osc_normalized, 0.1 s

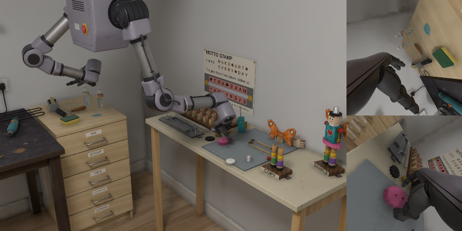R 479 -271 834, 42 -3 -91, 20 98 6, 44, tips 15 6 124, 24 86 126, 5 43 74, -11 40 66, -27 38 59. L 23 484 1012, -69 59 -42, -71 -66 24, 96, tips 15 12 123, 26 -105 124, 5 -106 125, -16 -106 122, -40 -102 103. Base. Camera -693 -1584 1643, 51 77 -37, 83 -56 -3

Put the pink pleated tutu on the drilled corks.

[0.003, 0.000, -0.025, 0.000, 0.000, 0.000, 0.09, 0.000, 0.000, 0.000, 0.000, 0.000, 0.000, 0.000, 0.000, 0.000, 0.000, 0.000, 0.000, 0.000, 0.000, 0.000, 0.000, 0.000, 0.000, 0.000, 0.000, 0.000, -1.00, 0.000, 0.000, 0.000, 0.000, 0.000, 0.000, 0.000, 0.000, 0.000, 0.000, 0.000, 0.000, 0.000, 0.000, 0.000, 0.000, 0.000, 0.000]
